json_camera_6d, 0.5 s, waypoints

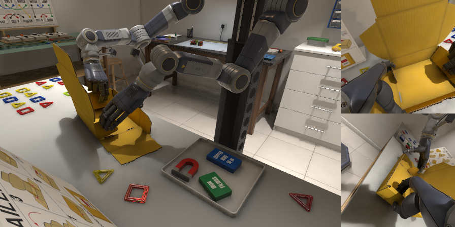R -287 -62 872, -18 91 38, 62 40 -67, 23, tips 14 33 122, 22 71 124, 6 70 124, -10 43 57, -22 42 51. L -160 5 725, -23 62 75, 74 -39 54, 96, tips 15 25 115, 23 -122 114, 2 -122 115, -12 -122 112, -28 -117 92. Base. Camera 1209, 3 -88 -47
{"right": {"position": [-0.287, -0.062, 0.872], "rotation": [0.764, -0.118, 0.634, 0.620, 0.403, -0.673], "gripper": 0.023, "thumb": [0.014, 0.033, 0.122], "index": [0.022, 0.071, 0.124], "middle": [0.006, 0.070, 0.124], "ring": [-0.010, 0.043, 0.057], "little": [-0.022, 0.042, 0.051]}, "left": {"position": [-0.160, 0.005, 0.725], "rotation": [-0.630, -0.682, 0.371, 0.743, -0.390, 0.544], "gripper": 0.096, "thumb": [0.015, 0.025, 0.115], "index": [0.023, -0.122, 0.114], "middle": [0.002, -0.122, 0.115], "ring": [-0.012, -0.122, 0.112], "little": [-0.028, -0.117, 0.092]}, "base": [0.000, 0.000, 0.000]}

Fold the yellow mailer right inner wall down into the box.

{"right": {"position": [-0.287, -0.061, 0.872], "rotation": [0.764, -0.118, 0.634, 0.621, 0.403, -0.672], "gripper": 0.007, "thumb": [0.014, 0.039, 0.120], "index": [0.021, 0.071, 0.124], "middle": [0.006, 0.069, 0.124], "ring": [-0.010, 0.043, 0.057], "little": [-0.022, 0.042, 0.051]}, "left": {"position": [-0.160, 0.019, 0.746], "rotation": [-0.541, -0.805, 0.243, 0.689, -0.259, 0.677], "gripper": 0.096, "thumb": [0.015, 0.028, 0.114], "index": [0.019, -0.121, 0.114], "middle": [0.006, -0.122, 0.116], "ring": [-0.012, -0.122, 0.112], "little": [-0.029, -0.118, 0.091]}, "base": [0.000, 0.000, 0.000]}
